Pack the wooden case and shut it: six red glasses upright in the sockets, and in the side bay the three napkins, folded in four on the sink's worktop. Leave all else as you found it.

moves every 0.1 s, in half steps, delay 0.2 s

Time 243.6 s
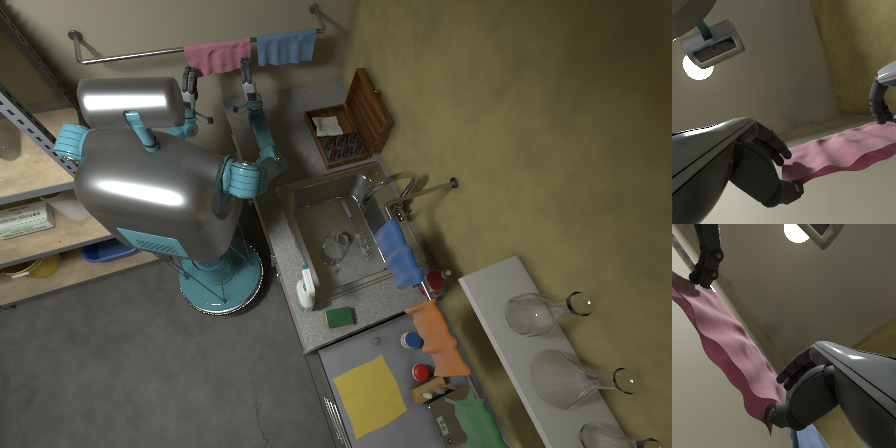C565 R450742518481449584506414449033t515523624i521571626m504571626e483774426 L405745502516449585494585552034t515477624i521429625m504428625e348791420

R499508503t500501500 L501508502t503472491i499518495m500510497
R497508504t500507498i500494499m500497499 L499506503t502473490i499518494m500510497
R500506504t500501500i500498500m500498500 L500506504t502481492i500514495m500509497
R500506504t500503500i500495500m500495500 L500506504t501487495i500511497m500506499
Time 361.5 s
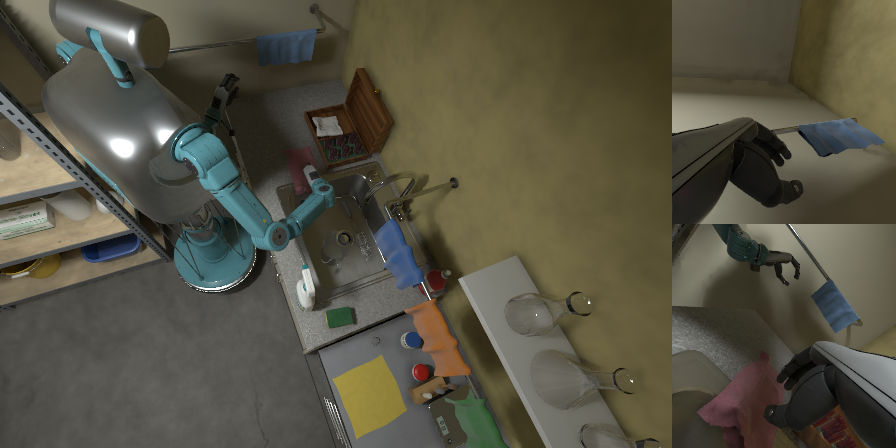C565 R519801431496592538464463586034t515522624i521571625m504572625e489744341 L442757505544511589495599490033t515477624i521429625m504429625e347766458

hold
hold
hold
hold
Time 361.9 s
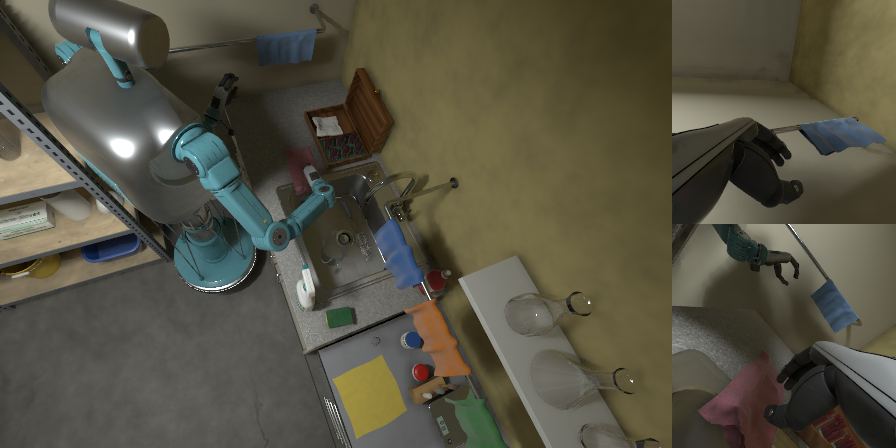C565 R520800430496592538465463586034t515522624i521571625m504572625e489744341 L441757505543511590495599490033t515477624i521429625m504429625e347766458

R500498500 L500504500
Re503504494 L500510500e500510500
Re506510490 L500520500e500522500
Re507516487 L500528500e500530500
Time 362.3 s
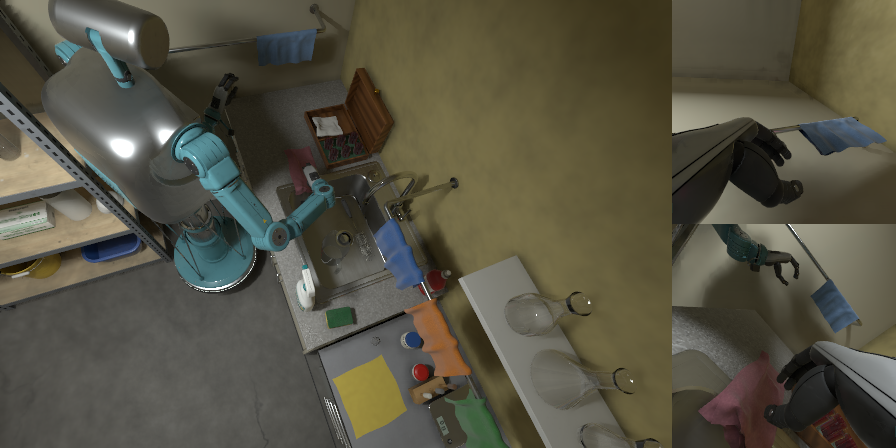C565 R519800430496592538465463586034t515522624i521571625m504572625e489744341 L441758506543511590495599490033t515477624i521429625m504429625e347766457

Re508518486 L500532500e500534500
Re510518485 L500536500e499538503
Re510518485 L500536500e499538503
Re509518488 L500534500e501536502
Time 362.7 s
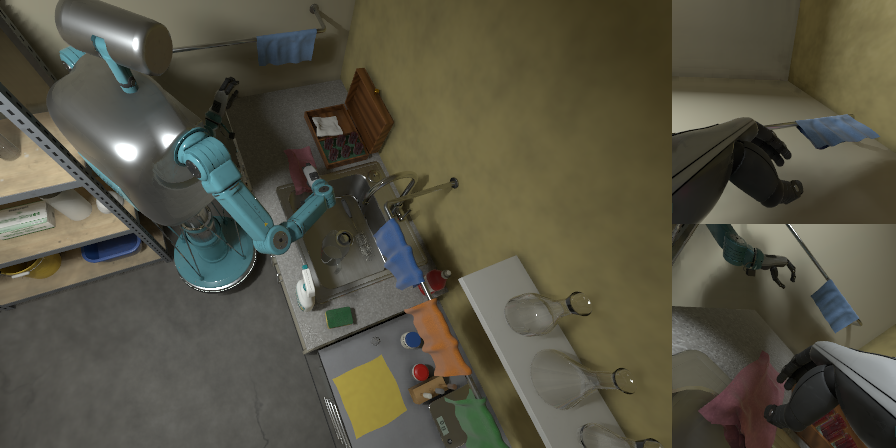C565 R520800430496592538465463586034t515522624i521571625m504572625e491747339 L441763505543511590495599490033t515477624i521429625m504429625e347771457

Re507516492 L500530500e500530500
R500502500e505512493 L500524500e500524500
Re504508495 L500514500e500516500
hold
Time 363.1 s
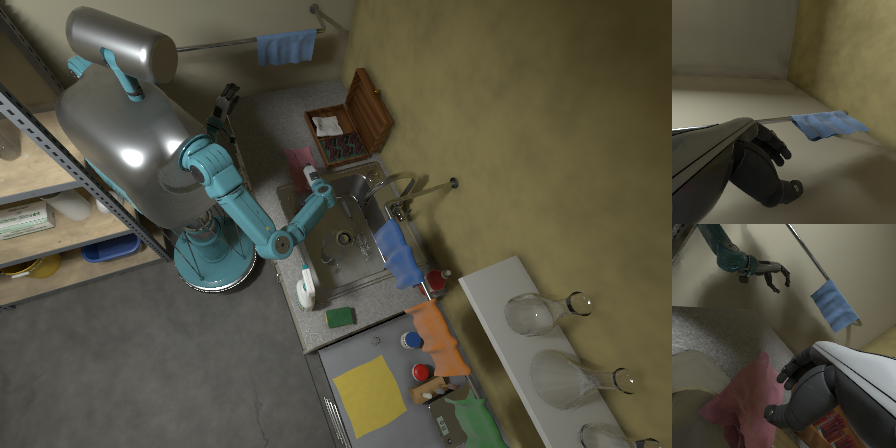C565 R519800430496592538465463586034t515522624i521571625m504572625e493751336 L441770505543511590495599490033t515477624i521429625m504429625e347779458

hold
Rt500499500i500501500m500501500
R501506497504500503500
R503510494505500504500t500497500i500502500m500502500
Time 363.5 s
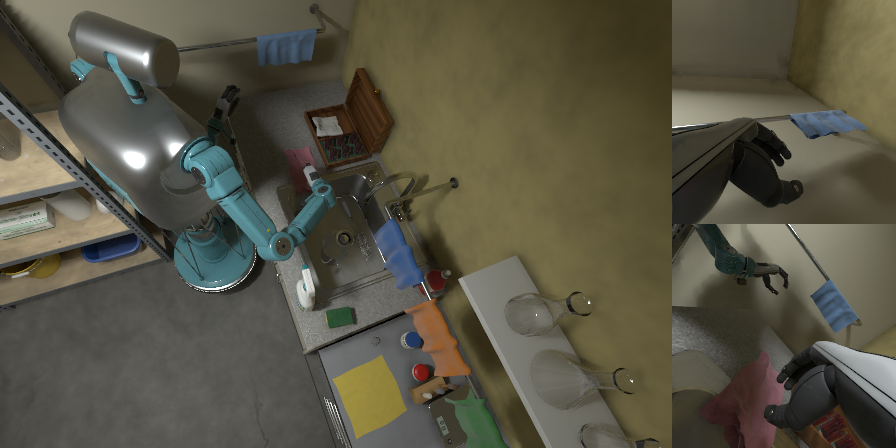C565 R520800430496592538465463586034t515522624i521571625m504572625e493751335 L441772505543511590495599490033t515477624i521429625m504429625e346781458

R508518489506502506500t500498500
R511522487509502509500t500497500i500503500m500503500
R510524485513502511500t500497500
R512526484513502511500t500497500i500503500m500503500
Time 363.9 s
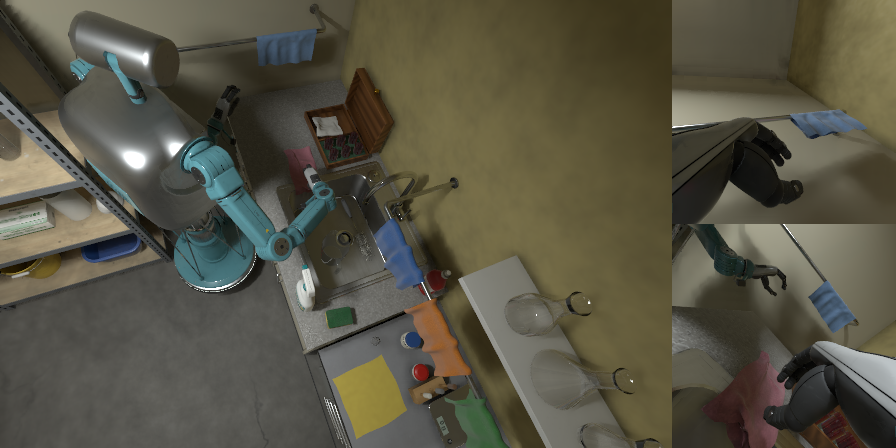C565 R520802429493591541466459585038t515521624i521573625m504573625e492753336 L441772505543511590495599490033t515477624i521429625m504429625e346781458

R512528484513502511500t500497500i500503500m500503500
R512526484512502509500t500497500
R509522488509500509500t500497500i500502500m500502500
R508518489507500508500i500502500m500502500
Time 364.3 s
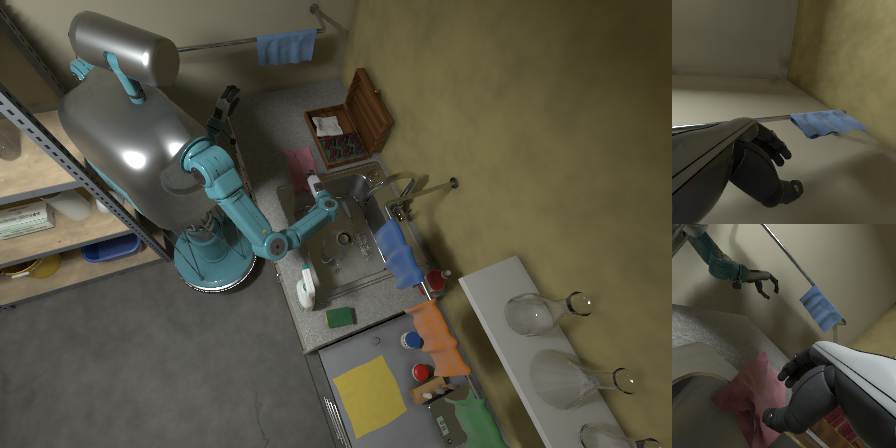C565 R523808426486585551472447580045t515517624i521577625m504577625e488760340 L441772505543511590495599490033t515477624i521429625m504429625e346781458

R505514493506502506500
R504510495504502503500
R503504496503500501500
hold
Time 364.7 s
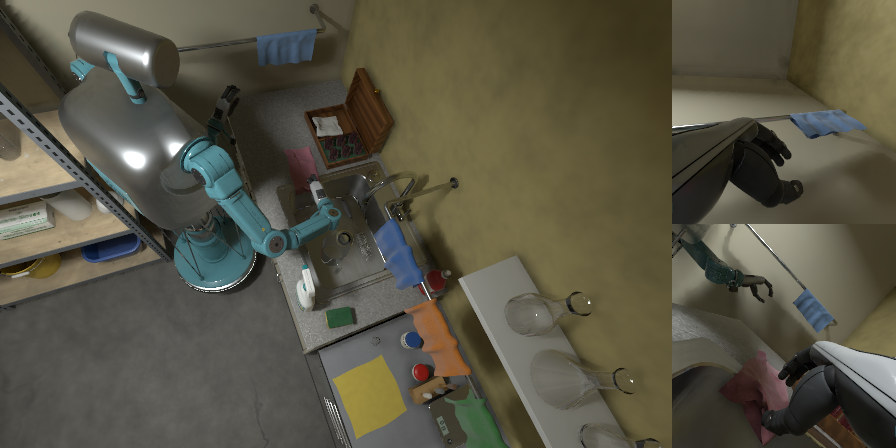C565 R524811424482581555475442577049t515515624i521579625m504579625e487762343 L441772505543511590495599490033t515477624i521429625m504429625e346781458

hold
hold
R508502498504498503500t500494500i500505500m500505500
R513504495509496504500t500489500i500511500m500511500
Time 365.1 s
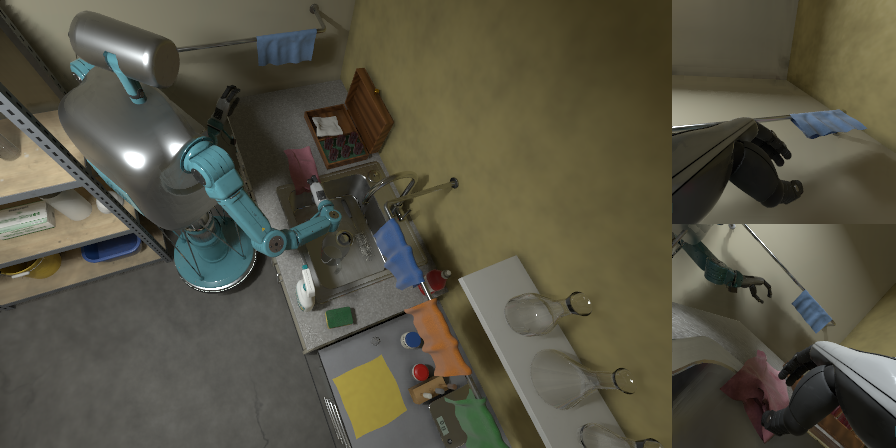C565 R524812424482581556475441577049t515515624i521579625m504579625e487762344 L441772505543511590495599490033t515477624i521429625m504429625e347781458

R510508497509498504500t500484500i500516500m500516500
R503512501509498504500t500486500i500513500m500513500
R499516503509498504500i500508500
R499518503508496502500
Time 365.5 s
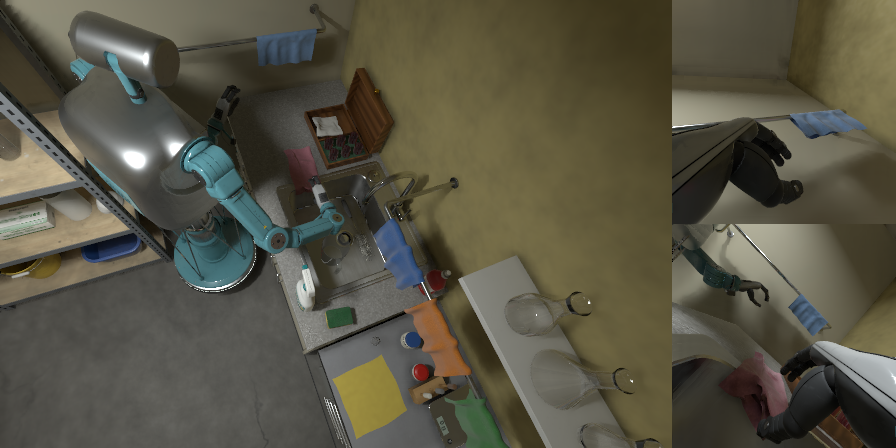C565 R526813423479577560475436573074t515503624i521592625m504592625e489763347 L441772505543511590495599490033t515477624i521429625m504429625e347781458

R497520504508498502500
R498520505508500502500
R496520509505500502500
R494518515
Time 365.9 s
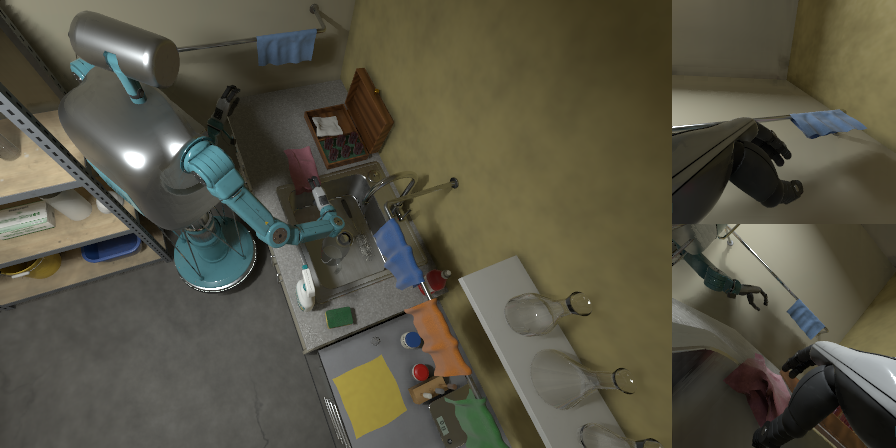C565 R526816424476572565476431568085t515496624i521597625m504596625e490765353 L441772505543511590495599490033t515477624i521429625m504429625e346781458

R492516518
R491514521
R490510524
R489506526
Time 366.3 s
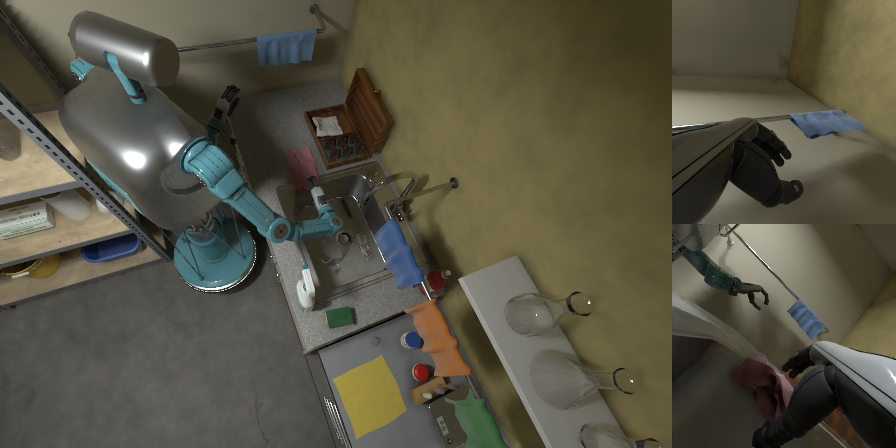C565 R524820427476571566476429567085t515496624i521597625m504596625e490767358 L441772505543511590495599490033t515477624i521429625m504429625e347781458

R489502526
R491500525
R492498523
R492496518t501501500
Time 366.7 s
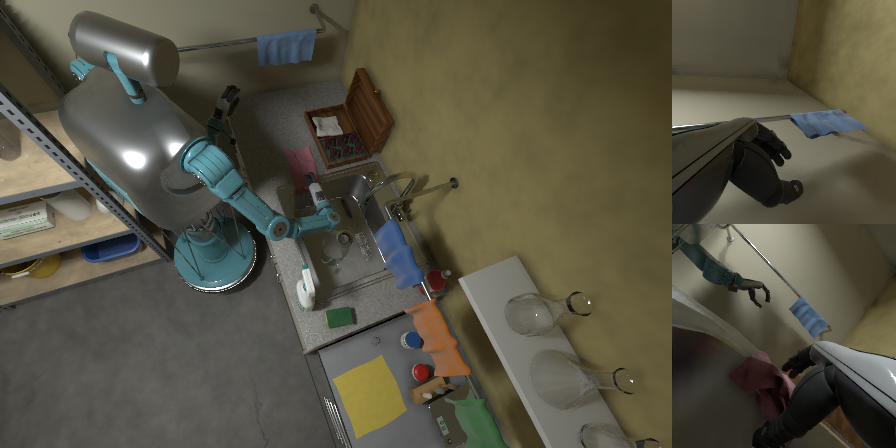C565 R522821433476571566476430567085t515496624i521597625m504596625e489768361 L441772505543511590495599490033t515477624i521429625m504429625e347781458

R494494510t501506501i500496501m500498500
R497494504t500503500i500498500
R500494500t500503500m500499500
R501492497t500508500i500496500m500497500
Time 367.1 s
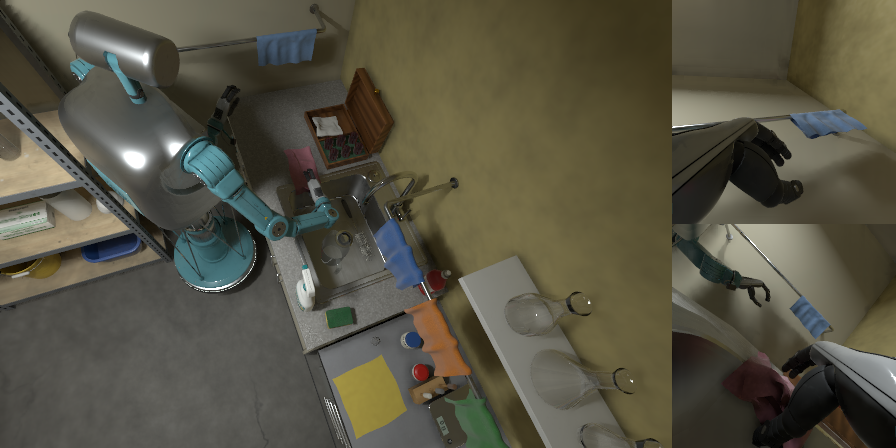C565 R521820436476571566476430567081t515499625i521595626m504596625e488769361 L441772505543511590495599490033t515477624i521429625m504429625e347781458

R503494496t500504500i500497500m500495500
R503494496t500505500i500496500
R503494496i500496500m500495500
R502494495t500504500i500496500m500495500
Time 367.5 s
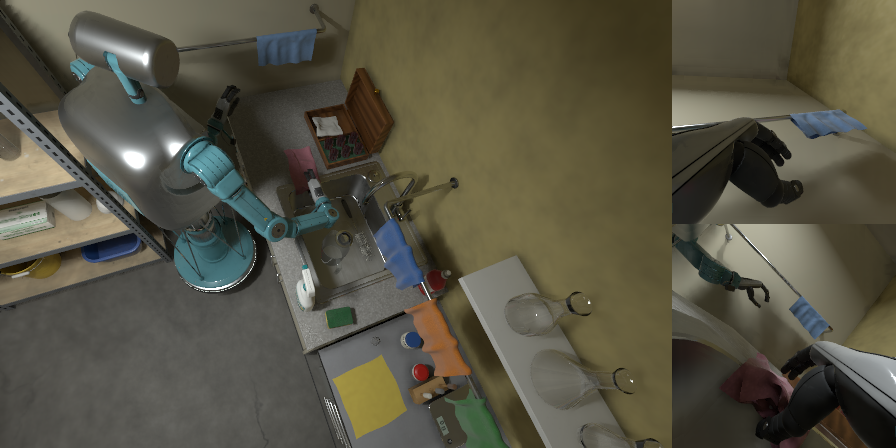C565 R521819435476571566476430567072t515504625i521592626m504592625e488769360 L441772505543511590495599490033t515477624i521429625m504429625e347781458

R502494495t500504500i500496500m500495500
R502494495t500504500i500496500m500495500
R503494496t500504500i500496500m500495500
R501494497t500504500i500496500m500495500e506494490
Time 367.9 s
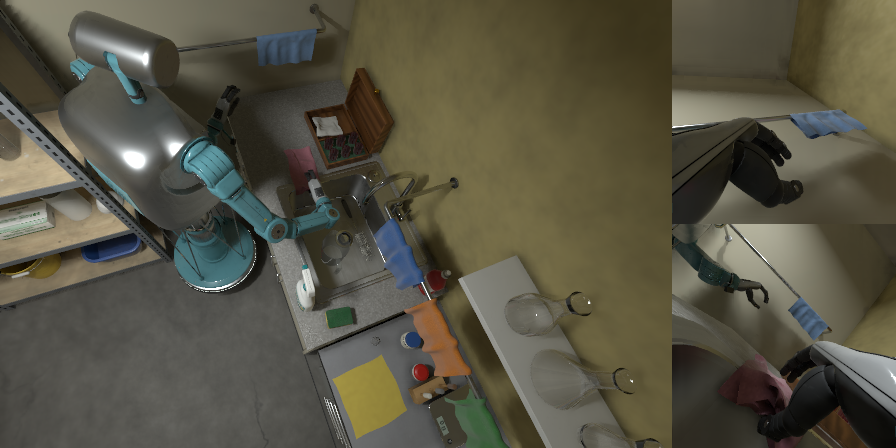C565 R521817434476571566476430567063t515508625i521587626m504586625e488768359 L441772505543511590495599490033t515477624i521429625m504429625e347781458

R500494496t500504500i500496500m500495500
R502496495t500504500i500496500m500495500
R503496496t500504500i500495500m500495500
R503494496t500504500i500495500m500495500
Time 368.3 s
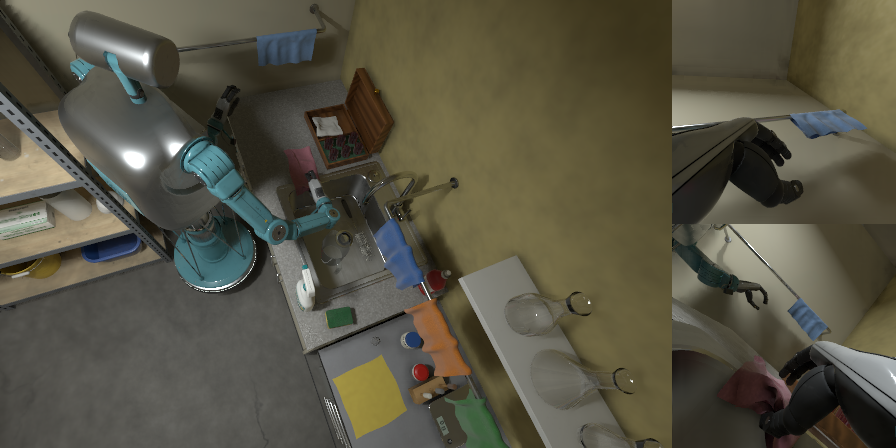C565 R521816434476571566476430567054t515513625i521582626m504580625e488767357 L441772505543511590495599490033t515477624i521429625m504429625e347781458

R502494495t500504500i500495500m500495500
R502494495t500504500i500494500m500495500
R502494495t500504500i500494500m500495500
R503494496t500504500i500494500m500495500
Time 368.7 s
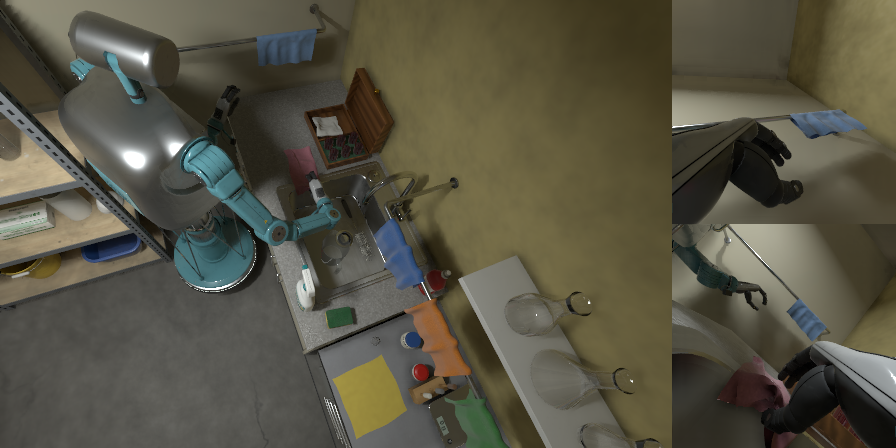C565 R522815433476571566476430567043t515517625i521576626m504574625e488767356 L441772505543511590495599490033t515477624i521429625m504429625e347781458

R501494497t500504500i500494500m500496500
R501494497t500504500m500497500
Rt500505500
Rt500502500i500498500
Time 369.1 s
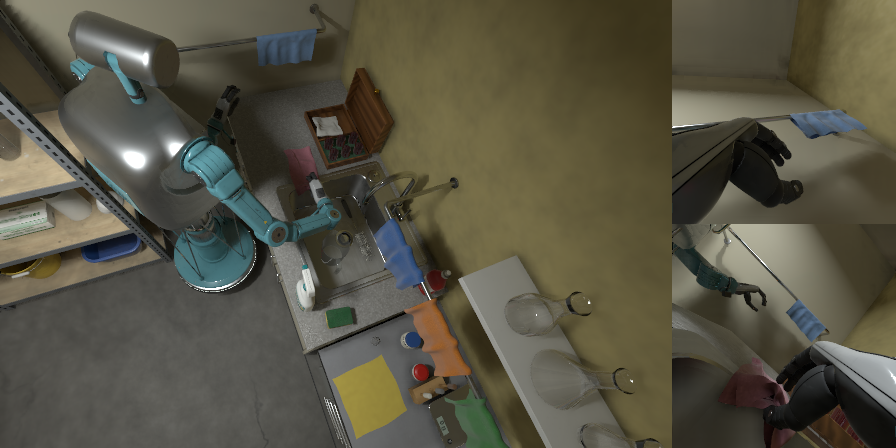C565 R522814432476571566476430567032t515521625i521569626m504569625e488767355 L441772505543511590495599490033t515477624i521429625m504429625e347781458

Rt500507499i500494499m500497500
Rt500502500i501500500m501500500
Ri500501500m500501500
Rm500501500
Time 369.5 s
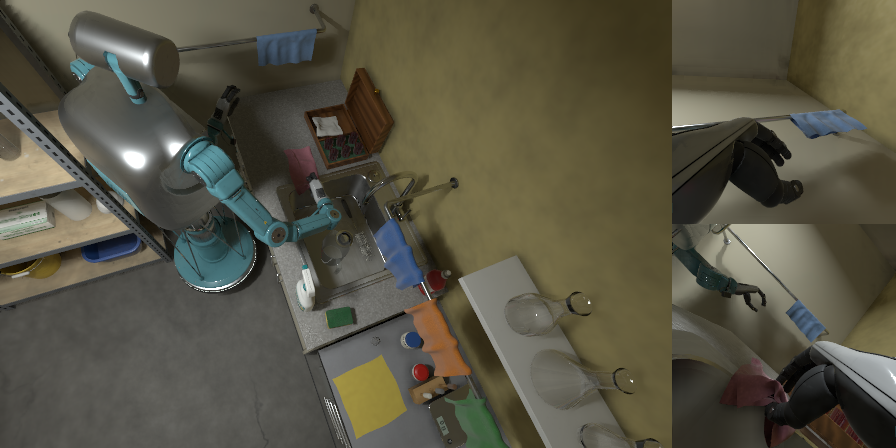C565 R522814432476571566476430567024t515526624i521565625m504566625e488766354 L441772505543511590495599490033t515477624i521429625m504429625e347781458

hold
Rt500501500i500499500
R501502497t500508498i500495499m500497499
R502504495t500504500i500496500m500497500
R502502495t500504499i500498499m500499499
R500502496t500497501i500501501m500500501
R500504496t500503500i500497500m500496500
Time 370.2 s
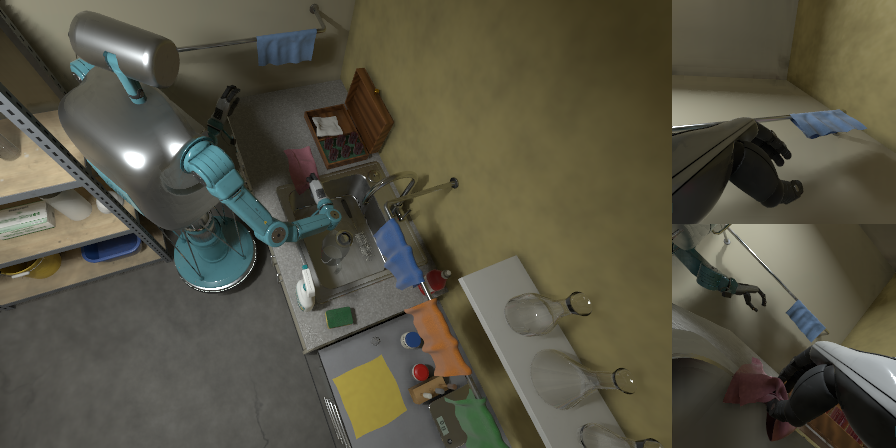C565 R522814431476571566476430567018t515531624i521563625m504565625e488766354 L441772505543511590495599490033t515477624i521429625m504429625e347781458

R503504496
R503502496i500494500m500495500
R502504495t500504500i500495500m500495500
R502504495i500495500m500495500
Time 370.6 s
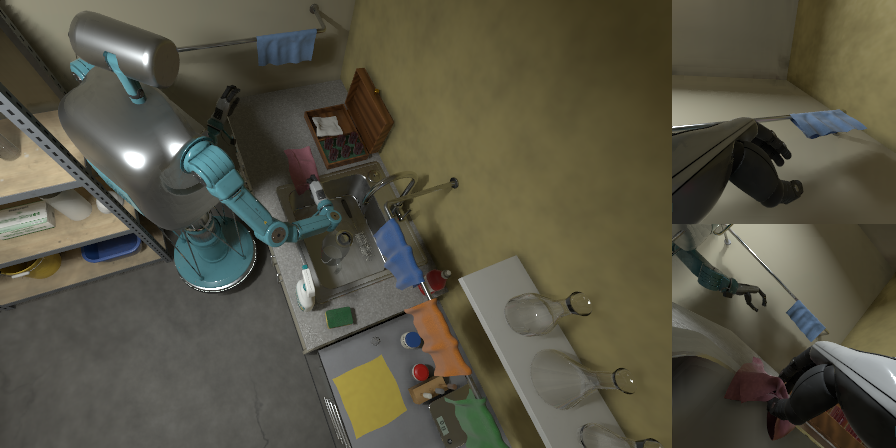C565 R523815430476571566476430567015t515532624i521561625m504562625e488766354 L441772505543511590495599490033t515477624i521429625m504429625e347781458

R501504497t500503500i500494500m500495500
Rt500504500i500495500m500495500
Ri500494500m500495500
Rt500504500i500494499m500495500
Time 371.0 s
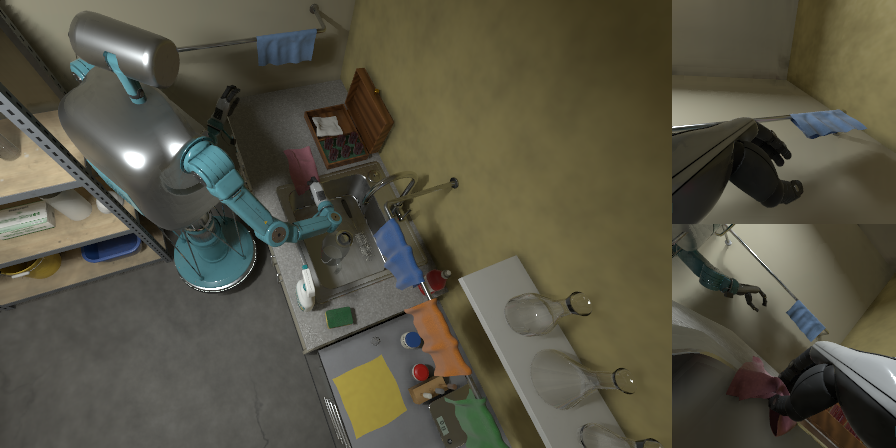C565 R523815429476571566476430567005t516536624i521556626m504557625e489766355 L441772505543511590495599490033t515477624i521429625m504429625e347781458

Rt500504500i500493498m500495500
Rt500506500m500494500
Rt500505499i500496499m500498499
Rt501516495i499489496m500495497
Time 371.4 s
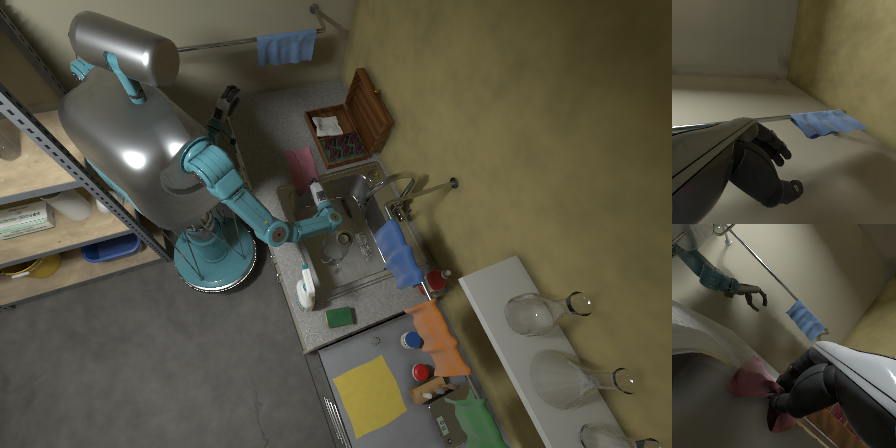C565 R523815429476571566476430567000t515537625i521551626m504552626e489766355 L441772505543511590495599490033t515477624i521429625m504429625e347781458

Rt502524490i497483493m501493496
Rt503527488i497480491m501492496
R501496502t503527488
R499492503i494483492m500493496
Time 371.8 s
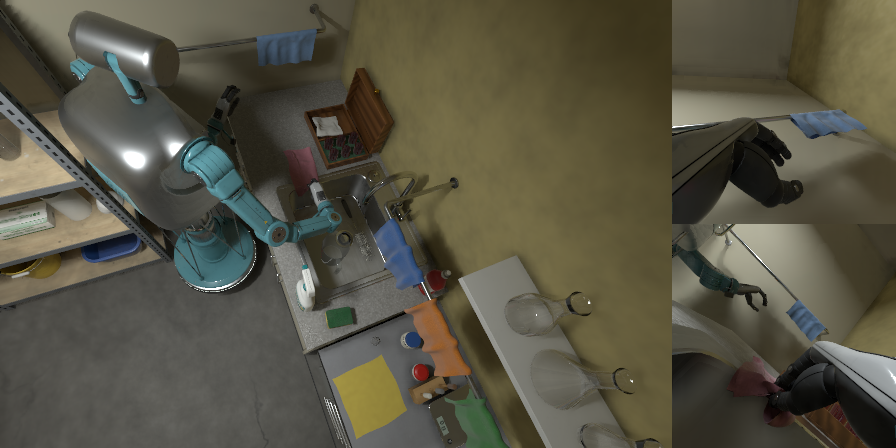C565 R523815429476571566476430567000t515538625i523550626m504548625e489766355 L441772505543511590495599490033t515477624i521429625m504429625e347781458

R498488505495500498500
R498484508492502498500i497482491
R497480511491502496500
R496478514491502496500
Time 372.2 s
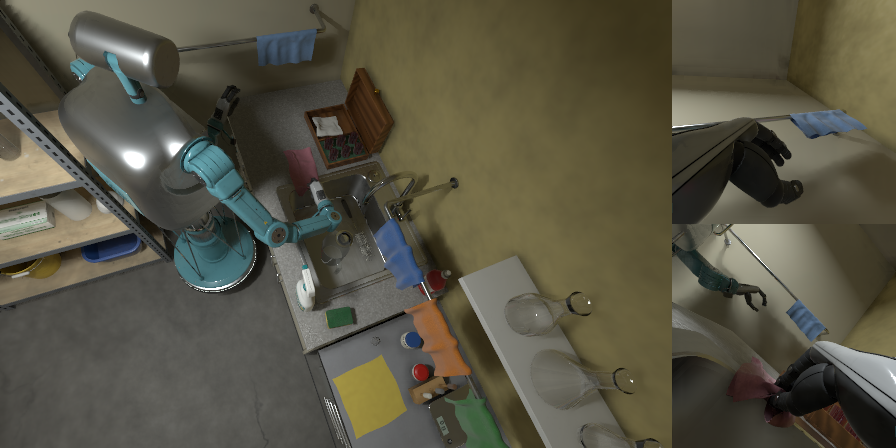C565 R523814430476572565476431568000t515538625i523550626m504548625e488766353 L441772505543511590495599490033t515477624i521429625m504429625e347781458

R494476515490504494500
R494478515488504495500i496481491
R495480512490502494500
R495482512490502494500t503526489
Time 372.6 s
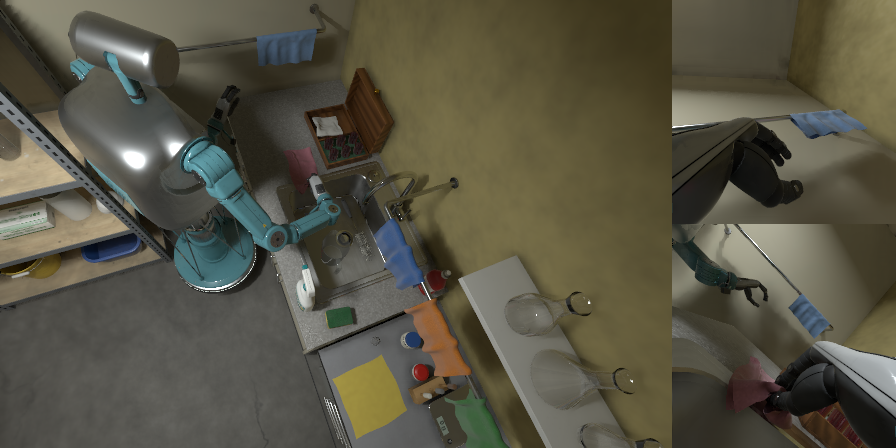C565 R522810433480577560475437573000t515539625i523551626m504547625e488765348 L441772506543511590495599490033t515477624i521429625m504429625e347781458

R496486509491504496500
R496488509494502497500
R497492506495502496500
R498494505
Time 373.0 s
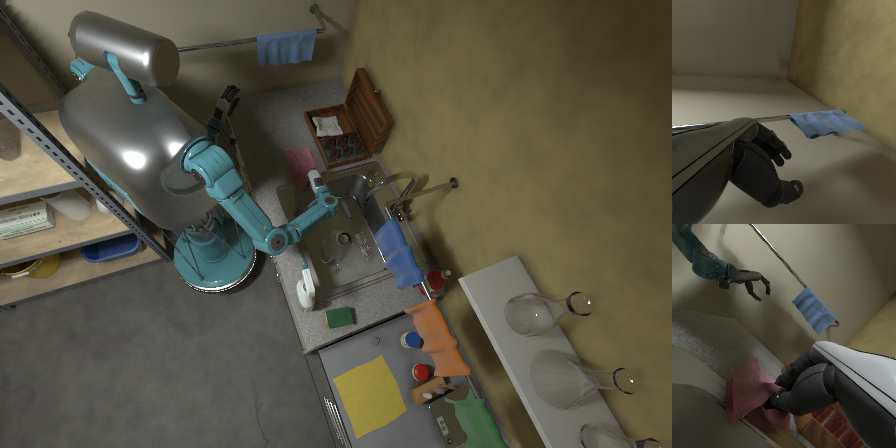C565 R521806435484583554474444579000t514539625i522551626m504547625e488762345 L441772506543511590495599490033t515477624i521429625m504429625e347781458

R499496503497500499500
hold
R500500500
hold
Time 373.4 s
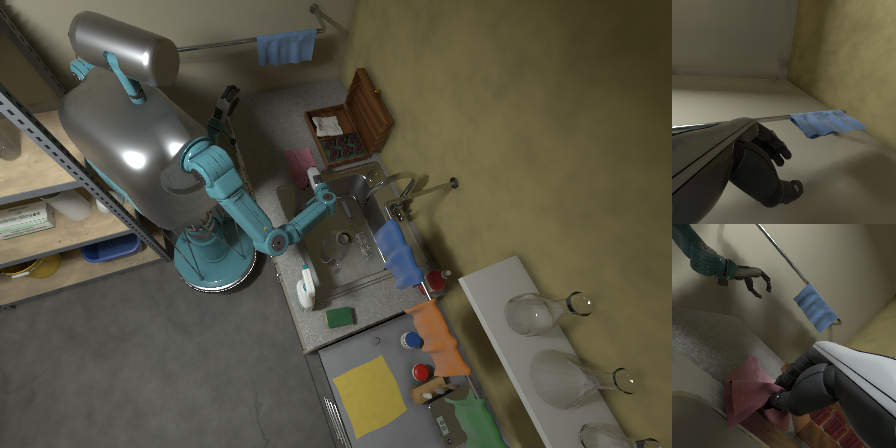C565 R521805436486584552474446580000t514539625i522551626m504547625e489761344 L441772505543511590495599490033t515477624i521429625m504429625e347781458

hold
R499498503499500498500
R497494506495500498500
R495488512491500496500
R494484515487502493500
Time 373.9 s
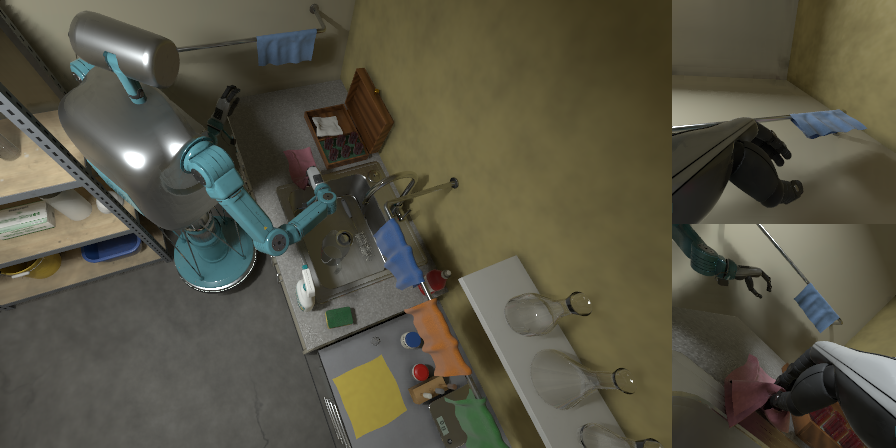C565 R521805436487585551474447581000t514539625i522551626m504547625e489761344 L441772505543511590495599490033t515477624i521429625m504429625e347781458

R494482517484502493500e527470492
R493478520483502494500
R492478523482502492500
R492482523482502492500
